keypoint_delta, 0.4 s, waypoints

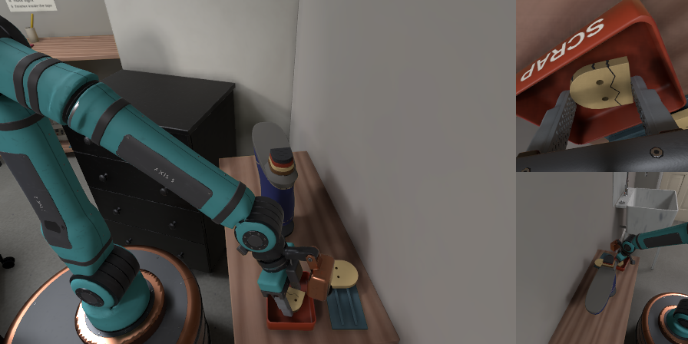R 74 649 383, 32 94 -12, 36 0 93, 56. Camera 672, 0 61 79, 100 0 0

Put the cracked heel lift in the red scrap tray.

R500505500503499509496499490
